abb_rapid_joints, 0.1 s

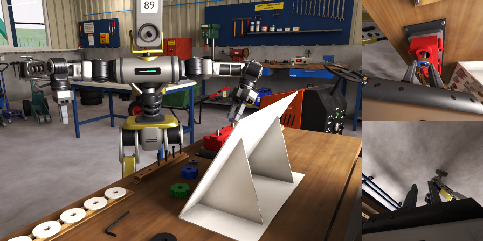R joints 110 82 -101 126 -83 95 -73, 330 -330 132, 1 0 -100, -89 -45 -1, 28. L joints 112 100 -108 120 -71 73 -46, 342 343 119, 22 -45 -87, 90 43 0, 31. Torso joints 380. Base. Camera 1502 28 412, -96 8 -25, 9 100 -2
T_ROB_R: MoveAbsJ [110.1,82.1,-101.4,125.8,-82.8,95.0,-73.3], vmax, fine, tool0;
T_ROB_R: g_MoveTo 27.8;
T_ROB_L: MoveAbsJ [111.5,100.0,-107.6,120.3,-70.6,73.4,-45.7], vmax, fine, tool0;
T_ROB_L: g_MoveTo 30.6;
Set_torso [380.3];
Set_base [0.0,0.0,0.0];

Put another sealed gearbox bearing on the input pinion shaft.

T_ROB_L: MoveAbsJ [111.0,99.7,-108.2,119.9,-70.4,72.8,-47.2], vmax, fine, tool0;
T_ROB_L: g_MoveTo 0.0;
Set_base [0.2,0.0,0.0];
